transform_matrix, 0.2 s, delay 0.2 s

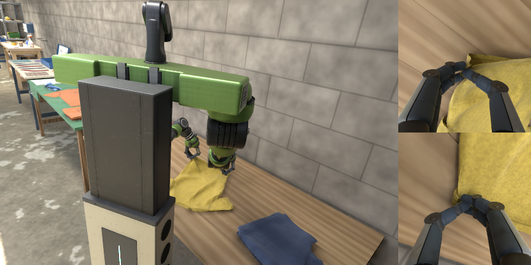R 705 -109 15, 4 1 -100, -30 95 -1, 0, tips 0 1 140, 12 2 143, -12 2 143. L 687 112 79, 23 0 -97, 4 -100 0, 0, tips 0 5 141, 12 -6 144, -12 -6 145. Base. Camera -633 -384 850, 87 31 -39, 36 -93 7
right matrix: -0.952 -0.303 0.041 0.705 -0.303 0.953 0.005 -0.109 -0.041 -0.007 -0.999 0.015; gripper: 0.000; thumb: 0.000 0.001 0.140; index: 0.012 0.002 0.143; middle: -0.012 0.002 0.143
left matrix: 0.972 0.037 0.230 0.687 0.037 -0.999 0.005 0.112 0.230 0.004 -0.973 0.079; gripper: 0.000; thumb: 0.000 0.005 0.141; index: 0.012 -0.006 0.144; middle: -0.012 -0.006 0.145
base: 0.000 0.000 0.000

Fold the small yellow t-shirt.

right matrix: -0.929 -0.368 0.045 0.711 -0.369 0.930 0.004 -0.126 -0.043 -0.013 -0.999 0.012; thumb: 0.000 0.017 0.130; index: 0.012 -0.012 0.136; middle: -0.012 -0.012 0.135
left matrix: 0.973 0.037 0.230 0.687 0.036 -0.999 0.005 0.112 0.230 0.003 -0.973 0.079; thumb: 0.000 -0.013 0.131; index: 0.012 0.011 0.136; middle: -0.012 0.011 0.135
